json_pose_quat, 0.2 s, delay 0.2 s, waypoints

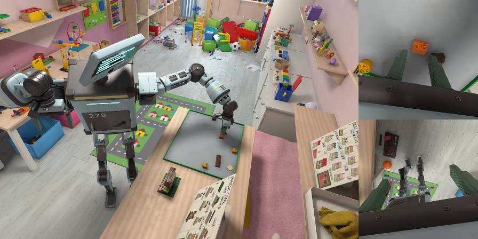R 399 -164 425, 0 0 -100, 0 -100 0, 110. L 160 743 72, -1 0 -100, -96 29 0, 40. Base. Camera 1150 167 1081, -73 19 -65, 19 98 8
{"right": {"position": [0.399, -0.164, 0.425], "rotation": [0.001, -1.000, 0.000, -0.001], "gripper": 0.110}, "left": {"position": [0.160, 0.743, 0.072], "rotation": [0.003, 0.596, -0.803, 0.000], "gripper": 0.040}, "base": [0.000, 0.000, 0.000]}

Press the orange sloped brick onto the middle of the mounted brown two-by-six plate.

{"right": {"position": [0.400, -0.164, 0.426], "rotation": [0.000, -1.000, 0.000, 0.000]}, "left": {"position": [0.159, 0.745, 0.068], "rotation": [0.004, 0.592, -0.806, -0.001]}}
